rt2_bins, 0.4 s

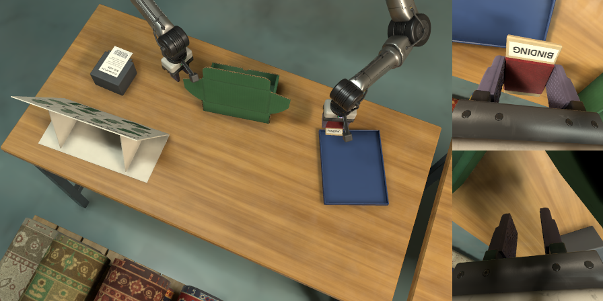R 485 -167 131, 0 0 -100, 96 -30 0, 33. L 423 376 112, 0 1 -100, 37 -93 -1, 57. Base. Camera 1174 362 1449, -35 -18 -92, -44 90 -1

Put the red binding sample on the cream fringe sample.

0 128 128 128 128 128 128 164 107 61 135 127 129 119 127 128 128 128
